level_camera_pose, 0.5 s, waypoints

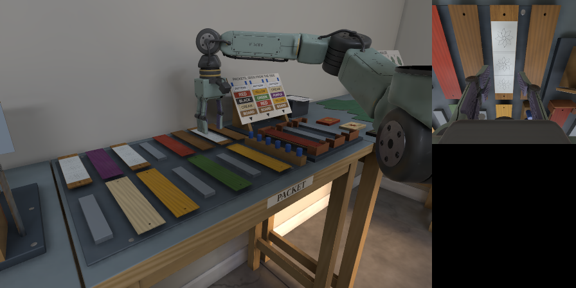R -18 221 744, 0 100 0, 80 0 60, 53. Base. Camera 260, 0 36 93, 100 1 0
R495555436500600500580500560053 B500500500

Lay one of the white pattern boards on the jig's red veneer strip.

R496561436500600500579500561039
